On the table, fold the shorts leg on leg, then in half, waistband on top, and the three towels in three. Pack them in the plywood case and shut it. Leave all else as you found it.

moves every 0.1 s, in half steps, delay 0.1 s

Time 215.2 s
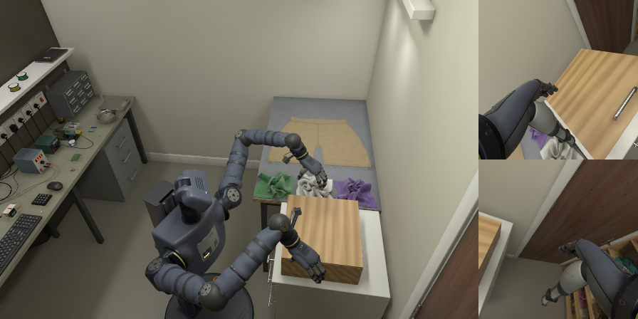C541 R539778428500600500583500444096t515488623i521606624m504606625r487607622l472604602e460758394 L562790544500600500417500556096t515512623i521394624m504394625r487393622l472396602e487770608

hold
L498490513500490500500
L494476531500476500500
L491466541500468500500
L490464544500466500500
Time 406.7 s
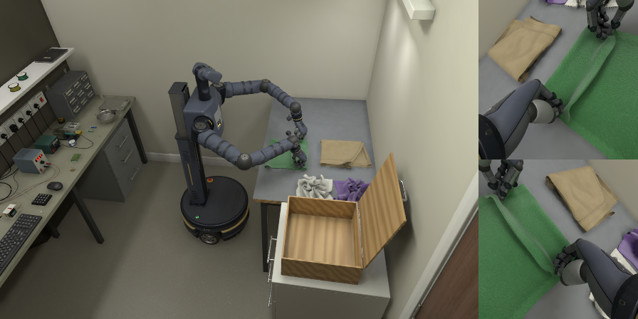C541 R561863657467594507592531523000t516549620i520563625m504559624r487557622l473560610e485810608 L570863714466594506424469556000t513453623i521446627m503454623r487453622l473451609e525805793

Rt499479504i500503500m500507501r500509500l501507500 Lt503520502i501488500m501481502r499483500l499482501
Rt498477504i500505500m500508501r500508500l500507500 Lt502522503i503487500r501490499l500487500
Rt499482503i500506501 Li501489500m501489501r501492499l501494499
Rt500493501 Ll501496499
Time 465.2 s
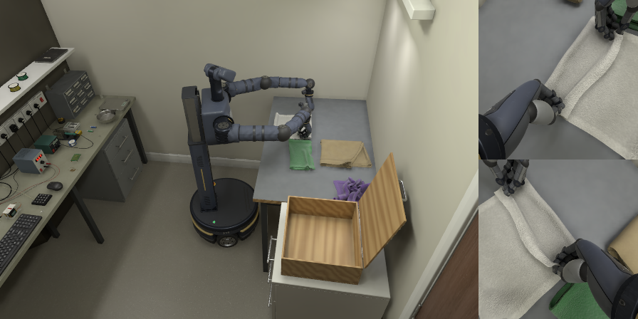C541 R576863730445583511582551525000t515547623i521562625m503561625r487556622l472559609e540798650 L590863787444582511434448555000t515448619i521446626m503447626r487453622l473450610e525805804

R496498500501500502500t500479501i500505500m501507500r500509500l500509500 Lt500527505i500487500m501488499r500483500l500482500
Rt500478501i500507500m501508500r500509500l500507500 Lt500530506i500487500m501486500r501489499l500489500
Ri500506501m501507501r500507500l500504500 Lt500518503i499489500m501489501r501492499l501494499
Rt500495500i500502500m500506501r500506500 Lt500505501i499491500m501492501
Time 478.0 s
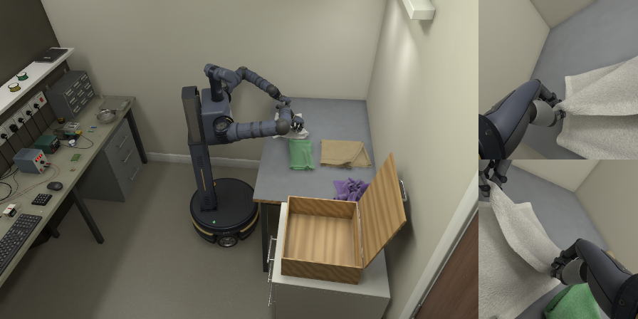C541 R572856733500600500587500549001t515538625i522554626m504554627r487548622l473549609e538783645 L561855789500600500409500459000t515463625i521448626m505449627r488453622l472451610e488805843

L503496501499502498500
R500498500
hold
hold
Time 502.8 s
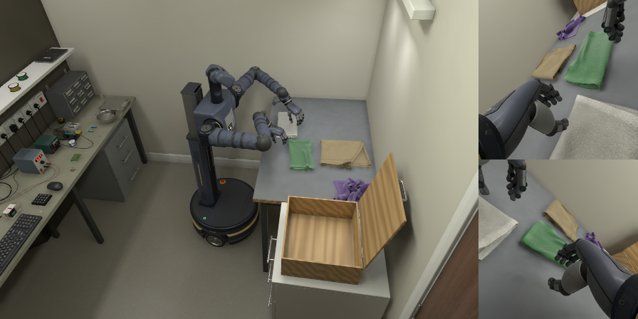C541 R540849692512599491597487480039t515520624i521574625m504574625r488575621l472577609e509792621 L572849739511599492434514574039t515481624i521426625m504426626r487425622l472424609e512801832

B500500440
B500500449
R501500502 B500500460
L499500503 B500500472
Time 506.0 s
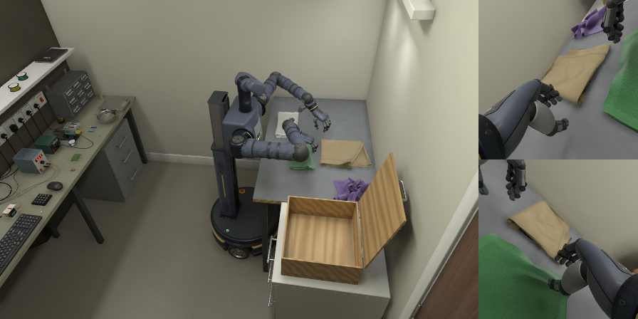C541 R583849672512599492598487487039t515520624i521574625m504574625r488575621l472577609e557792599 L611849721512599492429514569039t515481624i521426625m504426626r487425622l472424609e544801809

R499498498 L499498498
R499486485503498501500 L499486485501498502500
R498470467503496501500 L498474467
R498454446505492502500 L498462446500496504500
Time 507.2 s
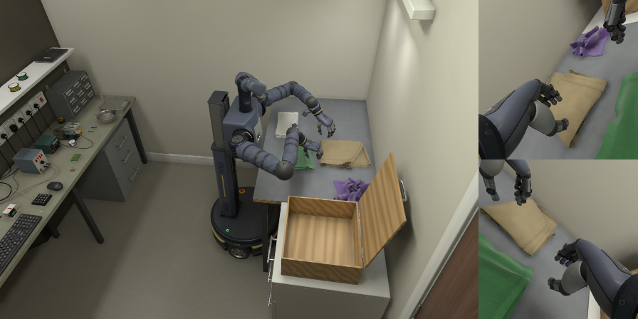C541 R584836640510600500600490500039t515520624i521574625m504574625r488575621l472577609e531788562 L611838690507600493425510565039t515481624i521426625m504426626r487425622l472424609e573810786

R510494415499492503500e421502452 L501494418
R512494414499492503500e423500460 L503496417
R514496413500492500500e424506464 L503496417500498500500
R517498409500492500500e430508472 L502496415
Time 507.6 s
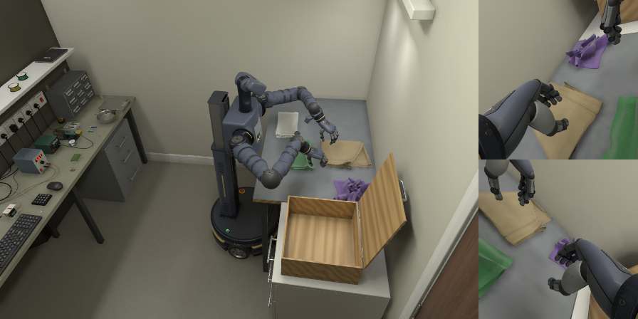C541 R586835622509600500599491506039t515520624i521574625m504574625r488575621l472577609e514789551 L611836672507600494424509565039t515481624i521426625m504426626r487425622l472424609e584810769

R518496408501492502500 L502496412
R520496407501492502500 L504496411501500502500
R521498404498492501500 L504498411
R523500403498492501500 L503498410500498500500
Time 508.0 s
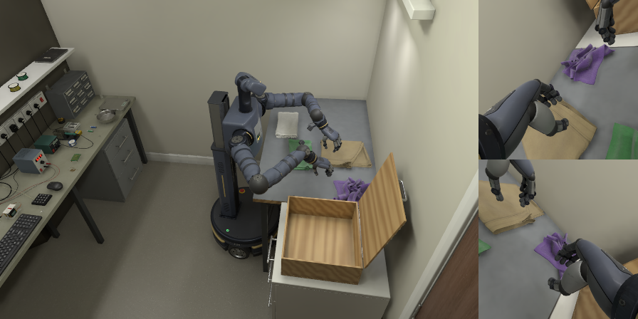C541 R591834599507600501599492513039t515520624i521574625m504574625r488575621l472577609e498791545 L612836650505600495423507564039t515481624i521426625m504426626r487425622l472424609e592810744

R524498405500492500500 L504500411
R521498421500494500500 L504500427
R515500444 L502500449500500500500
R508500473 L502498474
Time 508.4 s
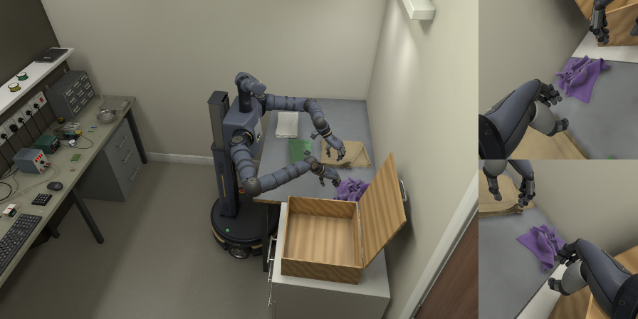C541 R595834582507600502598493518039t515520624i521574625m504574625r488575621l472577609e495793544 L613836634505600496423507563039t515481624i521426625m504426626r487425622l472424609e592809731

hold
hold
R501498502500498500500
R500500500 L500500500
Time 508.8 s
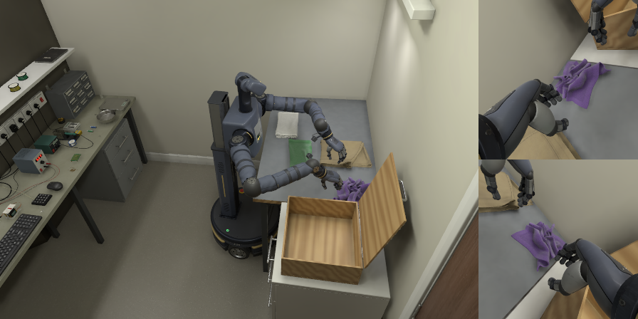C541 R596834578507600502598493518039t515520624i521574625m504574625r488575621l472577609e495793544 L613835631505600496423507563039t515481624i521426625m504426626r487425622l472424609e592809727

hold
hold
hold
L504508491500496500500
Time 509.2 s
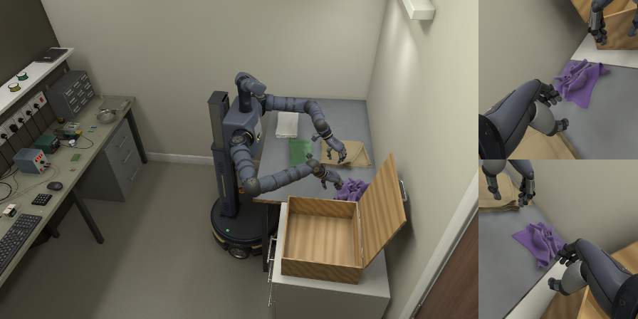C541 R596834578507600502598493519039t515520624i521574625m504574625r488575621l472577609e495793544 L613835631505600496423507563039t515481624i521426625m504426626r487425622l472424609e592809727

L509518479501494502500
L514528467502490504500e495502462
L517536461502488504500e493502458
L517540461502488504500
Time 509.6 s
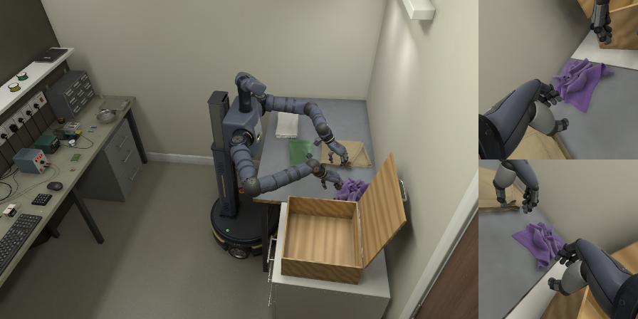C541 R596834578507600502598493519039t515520624i521574625m504574625r488575621l472577609e495793544 L616841624503600497419504558039t515481624i521426625m504426626r487425622l472424609e591810720

L516544466502486504500
L514546472502486504500
L510548476502488504500
L507546483501488502500
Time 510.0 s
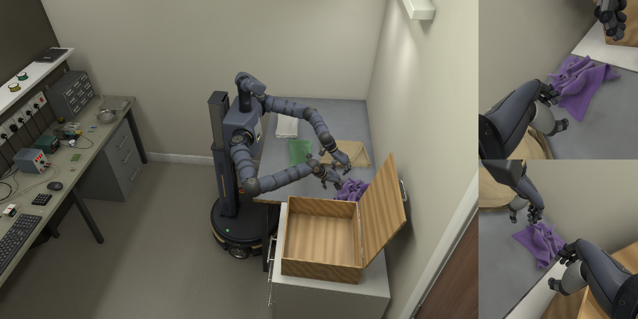C541 R596834578507600502598493519039t515520624i521574625m504574625r488575621l472577609e495793544 L619850619501600499414501551039t515481624i521426625m504426626r487425622l472424609e589812713

L505548488501490502500
L502552492
L502552495
L500544496
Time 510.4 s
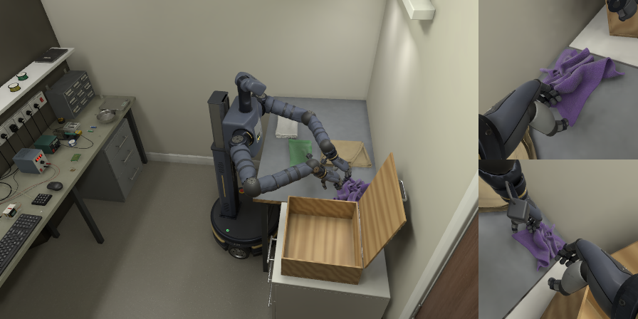C541 R596834578507600502598493519039t515520624i521574625m504574625r488575621l472577609e495793544 L620862616499600500411499546039t515481624i521426625m504426626r487425622l472424609e586819708

L501532497
L500518500
hold
hold
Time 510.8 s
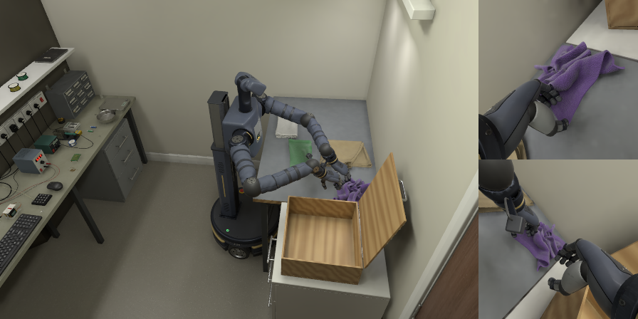C541 R596834578507600502598493519039t515520624i521574625m504574625r488575621l472577609e495793544 L620866615500600499411500546039t515481624i521427625m504426625r487425622l472424609e586821708

hold
Lt500494500i500504500m500505500r500505500l500506500
hold
Li500504500r500505500l500506500
Lt500495500i500505500m500501500r500505500l500505500
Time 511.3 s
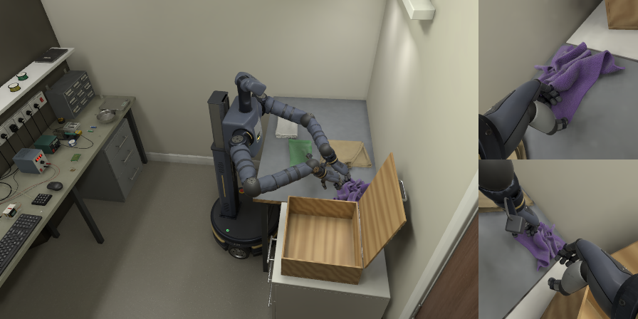C541 R596834578507600502598493519039t515520624i521574625m504574625r488575621l472577609e495793544 L620866615500600499411501546035t515477624i521428625m504428625r487430621l472429609e586821708

Lr500505500l500505500
Lt500495500i500505500r500505500l500505500
Lt500494500i500506500r500505500l500505500
Li500506500r500505500l500505500
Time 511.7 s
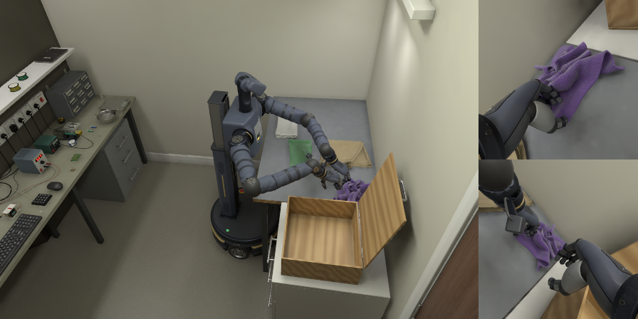C541 R596834578507600502598493519039t515520624i521574625m504574625r488575621l472577609e495793544 L620866615500600499411501546030t515474625i521431626m504427625r487436622l472435609e586821708

Lt501494500i500508500r500505500l500505500
Lt501494500i500503499r500505500l500505500
Lt500493500r500505500l500505500
Lt500493499r500505500l500505500
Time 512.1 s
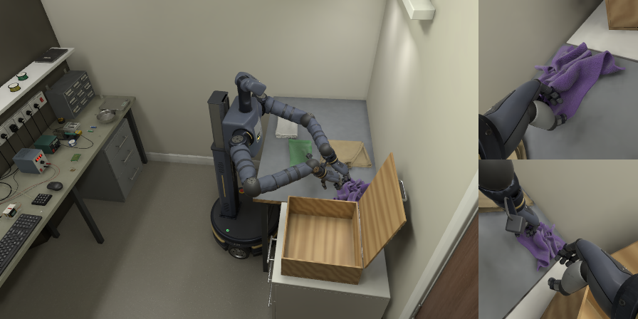C541 R596834578507600502598493519039t515520624i521574625m504574625r488575621l472577609e495793544 L620866615500600499411501546025t515469625i521432626m504428625r487442622l472442609e586821708

Lt500492499r500505500l500505500
Lt500491499r500505500l500505500
Lm500501500r500506500l500505500
Lt500493500r500505500l500504500
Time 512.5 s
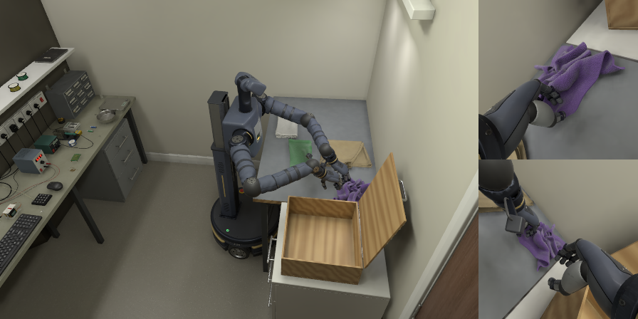C541 R596834578507600502598493519039t515520624i521574625m504574625r488575621l472577609e495793544 L620866615500600499411500546018t514462625i521432626m504427625r487450622l472449609e586821708

Lt501492500
Lt501492499
Lt501494498i499503499r500494500l499496500
Lt502480492i499512497m500507498r500486500l500486500
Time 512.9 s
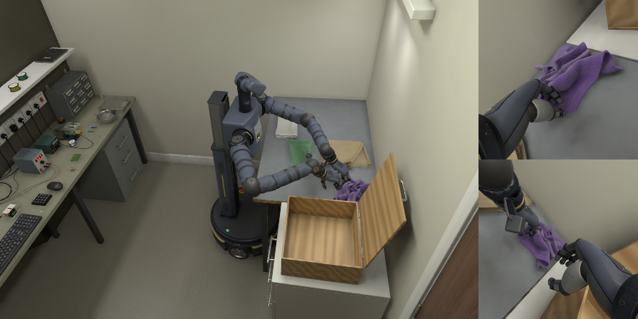C541 R596834578507600502598493519039t515520624i521574625m504574625r488575621l472577609e495793544 L620866615500600499411500546012t515457625i521433626m504427626r487451622l472450609e586821708

Lt504469485i499519494m500511497
Lt505464479i499521492m501514496l501491500
Lt505466480
Lm500507498
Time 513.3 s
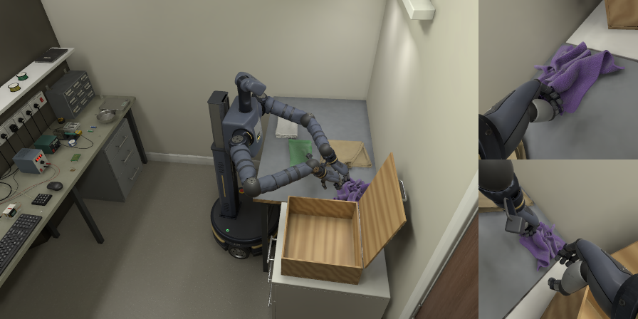C541 R596834578507600502598493519039t515520624i521574625m504574625r488575621l472577609e495793544 L620866615500600499411500546000t515450623i521435625m504434624r487439622l473437609e586821708

hold
hold
hold
Li500522492
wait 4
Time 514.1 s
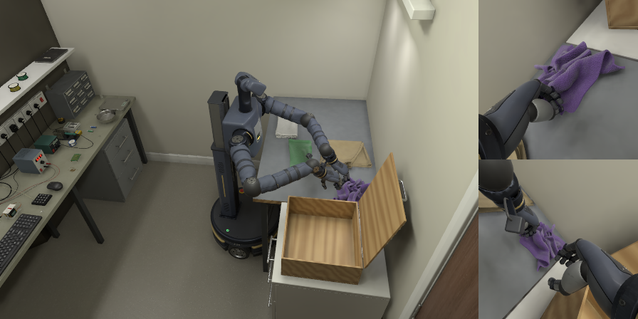C541 R596834579507600502598493519039t515520624i521574625m504574625r488575621l472577609e495793544 L620866616500600499411500546000t516450623i522435625m504435624r487439622l473437609e586821708

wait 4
L500494500
L499482503e505484502
L499472510502498499500
L499466523
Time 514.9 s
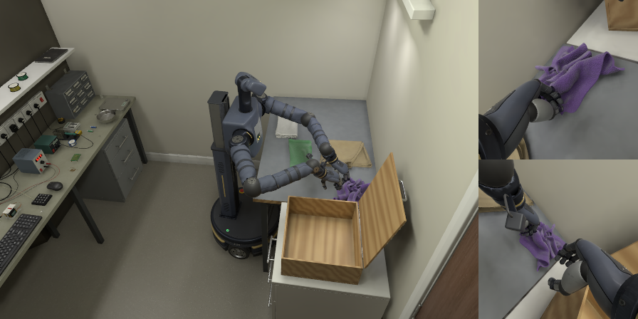C541 R596834578507600502598493519039t515520624i521574625m504574625r488575621l472577609e495793544 L620863616500600500411500545000t516449623i522435625m503435624r487439622l473437609e587818708

L496468539500496500500
L497474549
L496480552500498500500
L495482553501496502500
